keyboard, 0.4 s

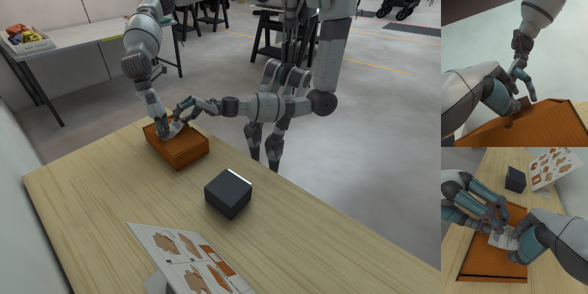R -256 542 732, -4 98 17, 42 17 -89, 35, tips 22 29 154, 30 85 154, 6 85 154. L -188 520 761, -80 41 -44, 29 90 31, 19, tips 21 -37 153, 30 -76 154, 5 -77 154. Base. Camera 643, -1 67 74, 100 2 0

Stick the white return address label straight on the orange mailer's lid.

R> z14 index 0 2 -1 middle 0 2 0 L> d3 r1 w3 z7 thumb 0 1 0
